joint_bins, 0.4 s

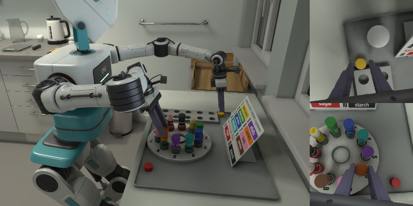R joints 105 24 -97 126 -102 90 -67, 400 -71 106, 41 -7 -91, -17 -98 0, 32. L joints 96 24 -105 48 -80 77 -157, 661 251 58, 14 0 -99, 0 -100 0, 40. Torso joints 256. Base. Camera 490 -912 642, -13 89 -44, 99 14 -1

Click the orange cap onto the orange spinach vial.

127 128 127 128 126 127 129 1 124 123 129 117 128 126 122 80 128 128 128 128
